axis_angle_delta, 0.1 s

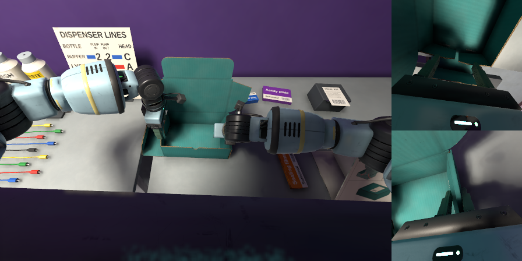R 509 -103 49, 51 -1 -86, -2 -100 0, 23. L 504 144 87, 2 0 -100, -100 2 -2, 77. Base. Head 2 56. Camera 145 3 591, 56 2 -83, 4 -100 0

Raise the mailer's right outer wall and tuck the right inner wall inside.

right position: 0.4 -0.7 -0.3; rotation: -0.85 -0.03 -0.52 3.0; gripper: 1.4
left position: -0.1 0.1 -1.3; rotation: 0.71 0.61 -0.35 0.6; gripper: 7.8
base: 0.0 0.0 0.0
